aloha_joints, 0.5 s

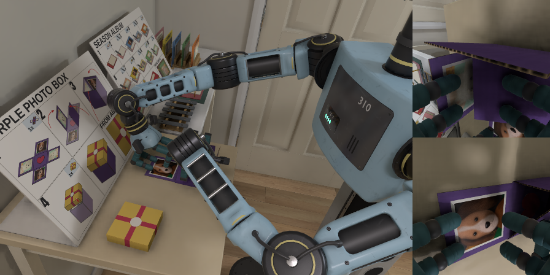R joints 67 23 -71 52 -91 105 49, 498 -169 10, -46 17 -87, -81 31 49, 38, tips 19 -26 111, 19 27 112, -19 28 112, -19 -26 111. L joints 57 10 -72 83 -92 66 130, 399 -155 48, -24 -65 -72, 26 68 -69, 38, tips 19 27 112, 19 -27 112, -19 -27 112, -19 27 112. Torso joints 695. Base. Camera 526 477 623, -17 -77 -61, -98 14 10
[0.998, 0.170, -1.255, 1.445, -1.597, 1.145, 2.264, 0.34, 0.019, 0.027, 0.112, 0.019, -0.027, 0.112, -0.019, -0.027, 0.112, -0.019, 0.027, 0.112, 1.177, 0.395, -1.234, 0.901, -1.584, 1.830, 0.855, 0.34, 0.019, -0.026, 0.111, 0.019, 0.027, 0.112, -0.019, 0.028, 0.112, -0.019, -0.026, 0.111, 0.695, 0.000, 0.000, 0.000]

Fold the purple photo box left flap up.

[0.971, 0.120, -1.287, 1.387, -1.628, 1.099, 2.248, 0.34, 0.019, 0.027, 0.112, 0.019, -0.027, 0.112, -0.019, -0.028, 0.112, -0.019, 0.028, 0.112, 1.184, 0.487, -1.251, 1.109, -1.672, 1.730, 0.944, 0.37, 0.019, -0.030, 0.114, 0.019, 0.026, 0.112, -0.019, 0.027, 0.112, -0.019, -0.030, 0.114, 0.695, 0.000, 0.000, 0.000]
